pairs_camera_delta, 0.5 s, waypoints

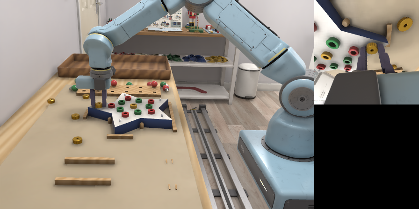R -179 -6 935, -4 92 38, -100 -2 -4, 23. Base. Camera 1181, 3 -92 -38

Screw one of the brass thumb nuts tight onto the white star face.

position x=-6 y=+4 z=-10 rotation rx=-2.3 ry=+57.7 rz=+24.0 grip=-23
